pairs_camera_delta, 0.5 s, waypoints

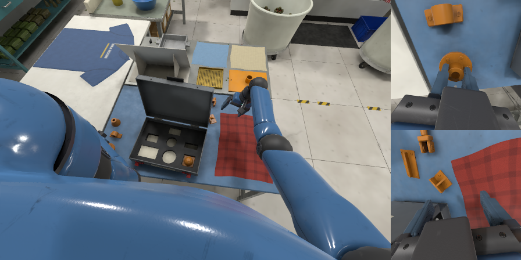R 196 -107 904, -33 37 87, 92 34 20, 94. L -477 94 885, 0 46 89, 89 41 -21, 29. Base. Camera 888, 0 -46 -89

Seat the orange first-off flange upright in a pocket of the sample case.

R: position x=+1 y=+0 z=+0 | L: position x=+141 y=-25 z=-36 rotation rx=-2.8 ry=+0.3 rz=-0.2 grip=-8
